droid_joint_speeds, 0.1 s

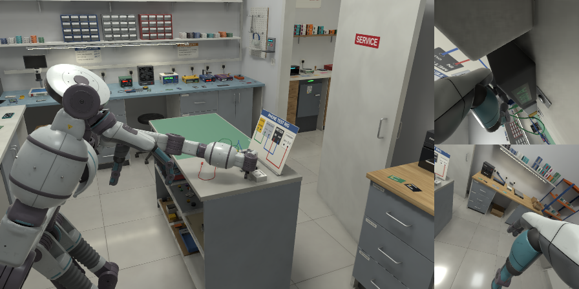R joints 7 82 77 117 97 -112 21, 384 -559 1402, 0 0 -100, 100 0 0, 119, tips 21 -14 152, 30 130 154, 6 130 155. L joints 89 29 -72 50 -13 -98 13, 883 543 971, -45 89 -11, -89 -45 3, 0, tips 21 -49 134, 28 -66 137, 9 -55 79. Torso joints 474. Base. Camera 488 -1377 1825, 11 92 -38, 99 -12 0

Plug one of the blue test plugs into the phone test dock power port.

[0.02, -0.03, 0.02, 0.00, 0.00, -0.03, -0.02, 0.00, 0.000, 0.000, 0.000, 0.000, 0.000, 0.000, 0.000, 0.000, 0.000, 0.01, 0.05, 0.01, 0.12, -0.01, -0.07, -0.04, 1.00, -0.014, 0.110, 0.055, -0.025, -0.120, 0.065, 0.001, 0.005, 0.042, 0.001, 0.000, 0.000, 0.00]
